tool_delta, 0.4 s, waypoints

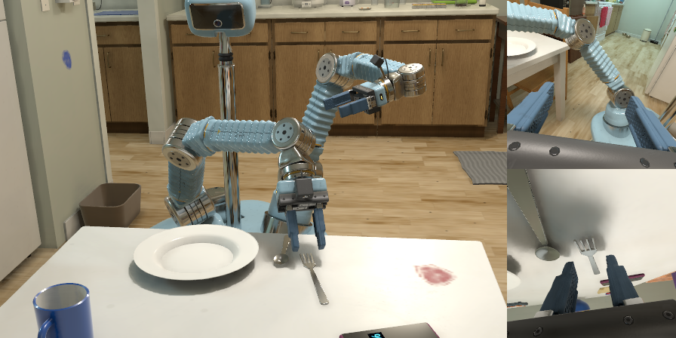R 86 524 1095, 7 73 -68, 99 0 10, 39. L 201 388 1614, -93 23 -27, -27 4 96, 94. Camera 562, -1 32 95, 100 3 0

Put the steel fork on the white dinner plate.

R507497507 L500500500500500500500
